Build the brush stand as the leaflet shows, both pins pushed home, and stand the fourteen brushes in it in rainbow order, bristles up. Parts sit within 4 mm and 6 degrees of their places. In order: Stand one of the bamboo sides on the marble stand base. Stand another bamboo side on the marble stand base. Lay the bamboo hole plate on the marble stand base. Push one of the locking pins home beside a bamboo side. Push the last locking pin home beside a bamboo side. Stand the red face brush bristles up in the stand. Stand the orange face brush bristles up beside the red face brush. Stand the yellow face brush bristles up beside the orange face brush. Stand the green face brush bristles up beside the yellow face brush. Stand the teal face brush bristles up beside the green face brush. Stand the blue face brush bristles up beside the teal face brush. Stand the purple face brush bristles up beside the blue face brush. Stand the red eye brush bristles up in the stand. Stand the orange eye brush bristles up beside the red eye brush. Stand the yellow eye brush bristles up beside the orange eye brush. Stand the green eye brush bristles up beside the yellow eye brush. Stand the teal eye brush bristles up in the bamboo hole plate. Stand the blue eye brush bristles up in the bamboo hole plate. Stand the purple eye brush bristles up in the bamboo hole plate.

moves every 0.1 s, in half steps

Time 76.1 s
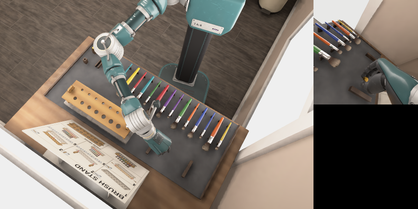C568 R519759309500600500584500445007t515536624i523558626m506558625r490540566l479539560e467707395

R492446513503500509500
R491440516504500511500
R489434516504500511500
R485436518506500511500e489456499
R476442523506500513500
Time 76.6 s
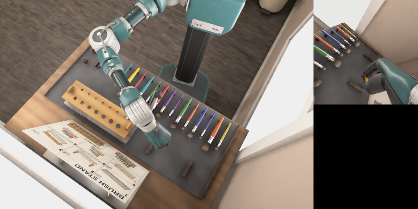C568 R515743313490599504583511445007t515536624i523558626m506558625r490540566l479539560e464697395

R468450530506500513500
R459466535506500513500
R452480539504500511500
R448490541504500511500
R448496541506500511500
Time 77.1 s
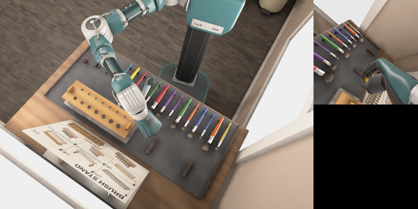C568 R504735321480598508582521446007t515536624i523558626m506558625r490540566l479539560e458691402

R448498539506500511500
R448498539506500511500
R448498541506500511500e479490537
R448500541506500511500e479488539
R448502539503500509500e480492541
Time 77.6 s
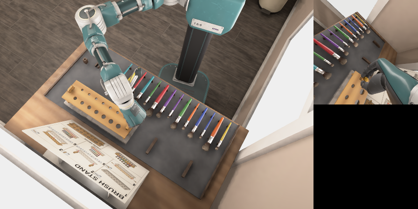C568 R489734332471595513579531447007t515536624i523558626m506558625r490540566l479539560e452689411

R450504538503500509500e482496535
R457512534504500507500e486500532
R464518525
R474520517
R482518515
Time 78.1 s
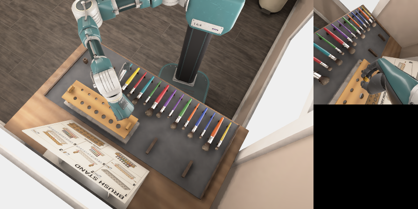C568 R476738341466593515577537448007t515536624i523558626m506558625r490540566l479539560e448689420

R489514510
R492510507
hold
R501500502
hold
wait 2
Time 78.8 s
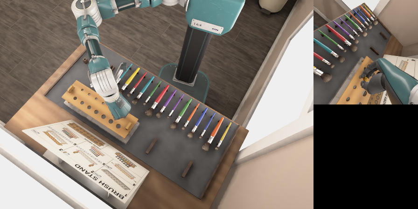C568 R473740342466593515577537448007t515536624i523558626m506558625r490540566l479539560e447690422

R501502504
R499506504
R497510505
R499510504
R501508504
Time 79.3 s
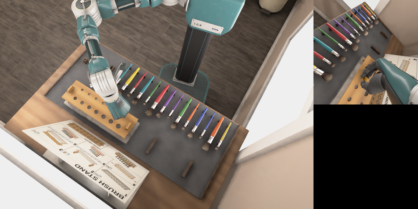C568 R473743343466593515577537448007t515536624i523558626m506558625r490540566l479539560e447691423

R503506501
R503504501
R503502501
hold
R503500501
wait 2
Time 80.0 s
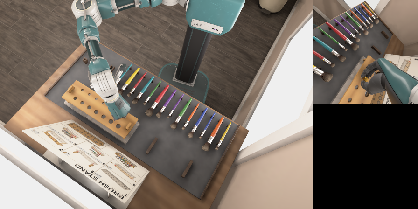C568 R472744343466593515577537448007t515536624i523558626m506558625r490540566l479539560e447691423

hold
R503502501
R502504499
R502506499
R503506501
R501504502
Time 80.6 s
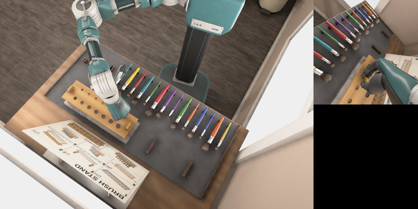C568 R472745343466593515577537448007t515536624i523558626m506558625r490540566l479539560e447692423

R501502502
hold
hold
hold
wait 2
R503498501496500495500
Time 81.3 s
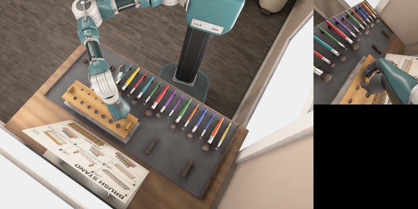C568 R472746343466593515577536448007t515536624i523558626m506558625r490540566l479539560e447692423

R503498501494500489500
R501500504493500485500
R503500503492500482500
R503500501491500480500
R503500501492500482500
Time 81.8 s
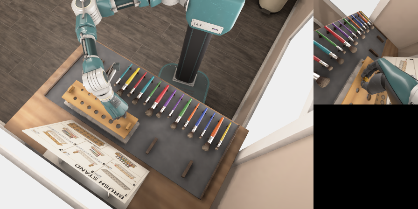C568 R473746343481598508582520446007t515536624i523558626m506558625r490540566l479539560e446694428

R503500501492500482500
R503500503492500482500
R503500503494498481500
R503500503494498483500
R503500501494500487500
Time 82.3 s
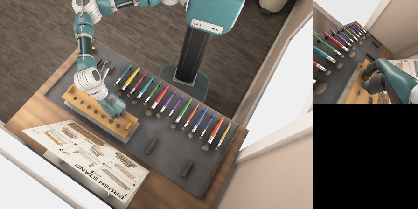C568 R473746343496600502584504446007t515536624i523558626m506558625r490540566l479539560e445696433

R503500501496502493500t500497500i500503500m500503500
R503498501499500496500t500495500i500506500m500506500
R503498501
hold
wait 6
R503500501
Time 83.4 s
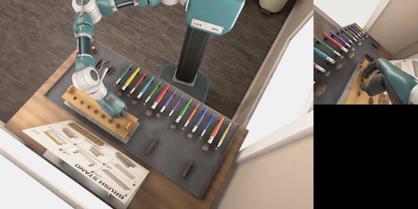C568 R473746343500600500584500445018t515531624i523564626m506564625r490540566l479539560e445697434

R503502501
hold
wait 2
Rt500505501i500494500m500495500
hold
Rt500505500i500493500m500495500
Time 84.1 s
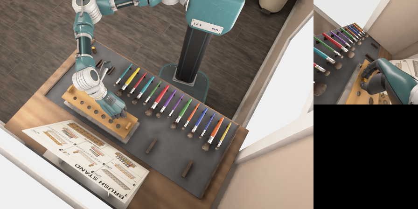C568 R473747343500600500584500445011t515534625i523559626m506560626r490540566l479539560e445697434

Rt500507500i500493500m500495500
Rt500502499i500493499m500499499
R503500501t500505498i500498498m500498498
Rt501510496i499498498m500495497r500500498l500500498
Rt501513496m500494498r500500497l500500497
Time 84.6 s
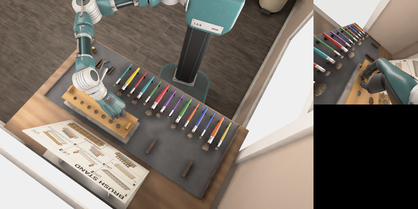C568 R473747343500600500584500445005t515536625i524553625m506559625r490540566l479539560e445697434

Rt501511497i499497499r500500497
Rt501510497m500493497r500500497l501500497
Rr500500497
Rr500500497l501501498
Rr500500497l500500498
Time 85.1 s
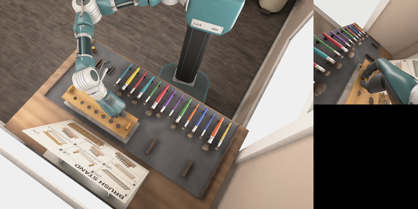C568 R473747343500600500584500445004t516537624i523554625m507559625r490540561l479540555e445697434

R503492501
R503480501t500510497r500501497l500500498
R503470501
R503466501e498484501
R510464499m499493497r499501499l500501499
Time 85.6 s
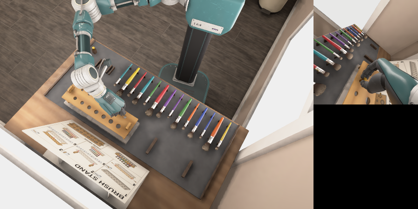C568 R473742343500600500584500445004t515537624i523554625m507559625r491541557l479540552e445695434

R527460493
R540462487
R543466483r500501499l500501499
R535474486
R527482491
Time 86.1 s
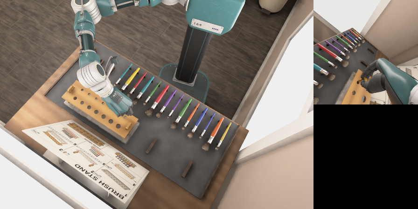C568 R482733339500600500584500446004t515537624i523554625m506559625r490542556l478541551e446693428

R515488495
hold
hold
hold
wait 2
R506500498502502506500t499510497i500498500r500501500
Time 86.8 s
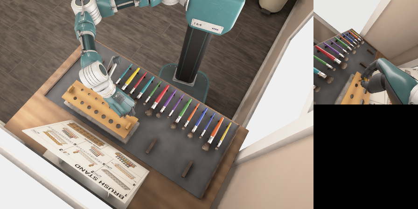C568 R483731338500600500584500446004t515537624i523554625m506559625r490542556l478542551e446692427

R513500494503504514500
R519500487505504521500
R522500484507506527500
R525502481511506532500
R526502478510506535500e522476440
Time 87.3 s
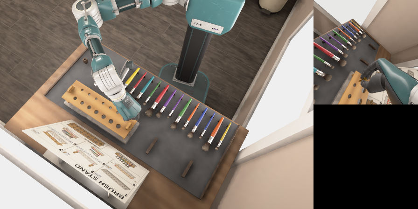C568 R487732335480598507580521443004t515537625i524554625m506559625r490543556l478542551e449690418

R526502478510506535500t499511496i499498499m500492497
R526502478510508535500i499497499
R526502478510508535500m500491496
R526502478510506537500t500512496
R526504478510506537500t500513495i499497498m499490495
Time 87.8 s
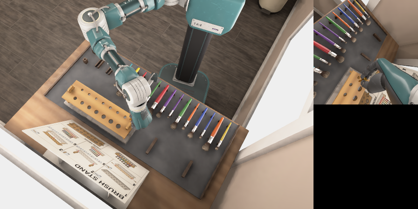C568 R492733329451585519565550442003t515538624i524553625m507559626r490543556l478542551e457684401

R526504478510506535500t500512496i499498499
R527506480510506535500t500510496m499491496
R527506480510506535500t499509497i500499500m500492497
R525510481512508534500
R523512482512508534500t499510496i500498499m500491496
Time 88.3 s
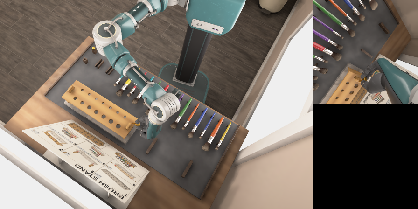C568 R497734324430565529544571445004t515538624i523554625m506559626r490543556l478542551e472681384

R520518483510506535500t500512496i499497499e566494450
R518522483510506535500t500513496
R518524485510506535500m500490495
R516526486512506534500t500513495
R516528486512506534500
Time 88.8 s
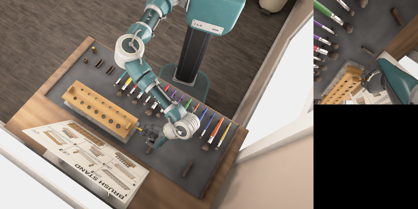C568 R501739319415533540512587453003t515538624i523553625m506559625r490543556l478542551e491682372

R514528487510506535500t499512496i500498499
R515526489509504533500t500513495
R511522490510504528500i500497499
R503520497508504523500i499498499e550540492
R493520504503502516500e523534499
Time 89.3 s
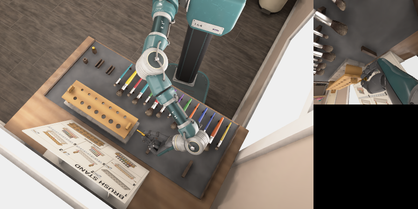C568 R503745316411504546484591461003t515538624i524553625m506559625r490543556l478542551e509691366

R487516511
R485508511
R487504511t499508497i500499500m499491496
R492502507
R497500505501500502500
